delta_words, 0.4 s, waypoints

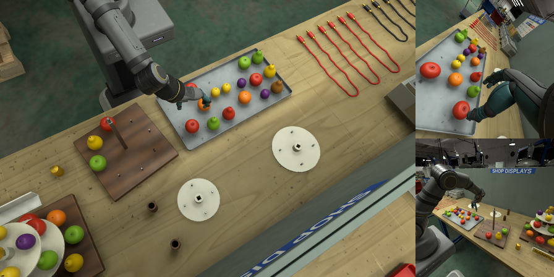R -4 762 427, 0 100 0, 98 0 22, 66, tips 13 0 105, 18 78 105, 4 79 105. Base. Camera 909, 6 92 38, 100 -6 0

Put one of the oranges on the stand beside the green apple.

R right 44 down 59 away 76 tipaway 0 close 1t500500500i500500500m500500500 B500500500
